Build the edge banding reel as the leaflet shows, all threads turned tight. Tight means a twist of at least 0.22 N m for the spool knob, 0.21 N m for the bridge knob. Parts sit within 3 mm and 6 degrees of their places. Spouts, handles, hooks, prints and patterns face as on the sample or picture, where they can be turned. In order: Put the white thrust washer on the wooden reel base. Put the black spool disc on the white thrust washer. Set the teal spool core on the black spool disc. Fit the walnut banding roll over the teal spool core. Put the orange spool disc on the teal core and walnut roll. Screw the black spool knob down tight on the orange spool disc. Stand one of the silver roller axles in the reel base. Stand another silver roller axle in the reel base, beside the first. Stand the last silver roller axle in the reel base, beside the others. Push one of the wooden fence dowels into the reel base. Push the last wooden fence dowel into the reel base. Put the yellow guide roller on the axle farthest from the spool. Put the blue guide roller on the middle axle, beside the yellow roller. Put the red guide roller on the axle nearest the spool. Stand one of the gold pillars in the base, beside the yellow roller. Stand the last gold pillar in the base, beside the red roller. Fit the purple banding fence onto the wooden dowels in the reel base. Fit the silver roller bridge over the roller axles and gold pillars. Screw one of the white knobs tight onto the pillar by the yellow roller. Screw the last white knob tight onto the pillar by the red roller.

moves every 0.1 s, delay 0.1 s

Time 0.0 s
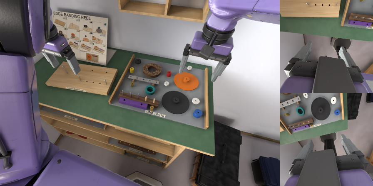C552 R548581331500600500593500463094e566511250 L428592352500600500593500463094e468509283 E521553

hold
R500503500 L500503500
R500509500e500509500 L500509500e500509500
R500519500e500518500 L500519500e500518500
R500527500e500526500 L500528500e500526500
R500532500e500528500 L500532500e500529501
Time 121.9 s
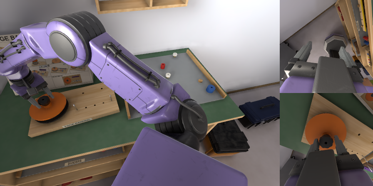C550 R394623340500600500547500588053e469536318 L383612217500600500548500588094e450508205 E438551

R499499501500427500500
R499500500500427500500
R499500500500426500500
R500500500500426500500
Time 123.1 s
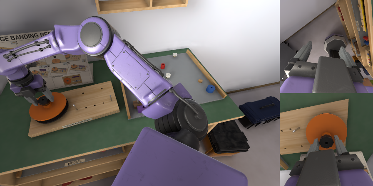C550 R394623340500600500409500458053e475547335 L383612217500600500548500588094e450508205 E438551

R500500500500552500500e497492492
R500500500500567500500
R500500500500573500500
R500500500500573500497
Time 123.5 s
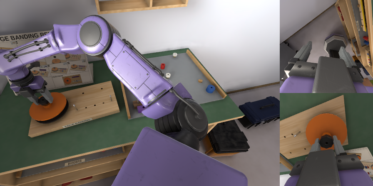C550 R394623340500600500400500491045e475545333 L383612217500600500548500588094e450508205 E438551

R500500500500574500500
R500500500500574500500
R501500500500574499500
R501500501500574499500
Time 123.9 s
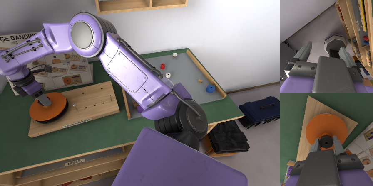C550 R394623340499600500427500568045e473541328 L383612217500600500548500588094e450508205 E438551

R501499501500574499500e494493483
R501499500500574500500
R501499500500574500500
R501499500500573500500
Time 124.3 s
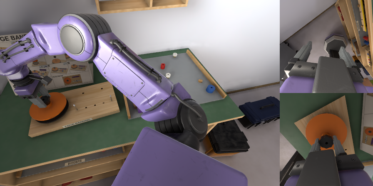C550 R394623340500600500502500600045e471538322 L383612217500600500548500588094e450508205 E438551

R501499500500573500500
R501499500501574499500
R500499501500574500500
R500499501500572500500
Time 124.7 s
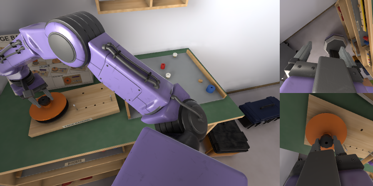C550 R394623339500600500575500566044e468536315 L383612217500600500548500588094e450508205 E438551

R501500501500481500500
hold
hold
hold
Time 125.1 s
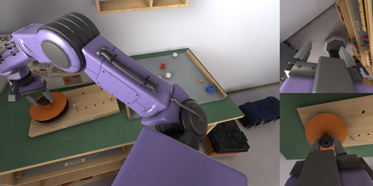C550 R394623339500600500589500545045e468536313 L383612217500600500548500588094e450508205 E438551

hold
R501500499500497500490
R501500499500498500500
hold
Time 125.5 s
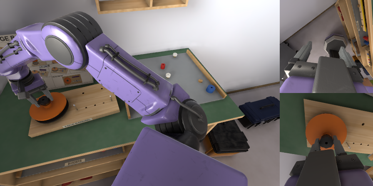C550 R394623339500600500579500562045e468536315 L383612217500600500548500588094e450508205 E438551

hold
R501500500500501500500
R501500500500507500500
R501500499500512500500
R501500500500517500500
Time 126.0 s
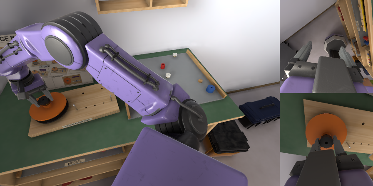C550 R394623339500600500580500560044e468536314 L383612217500600500548500588094e450508205 E438551

R501500500500516500500
hold
hold
hold
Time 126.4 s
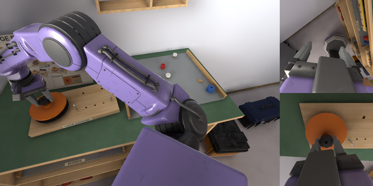C550 R394623339500600500588500548044e468536313 L383612217500600500548500588094e450508205 E438551

hold
R500500501500502500513
hold
hold
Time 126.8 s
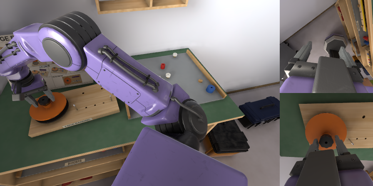C550 R394623339500600500588500547057e468536313 L383612217500600500548500588094e450508205 E438551

hold
hold
hold
R501491500
R501481500
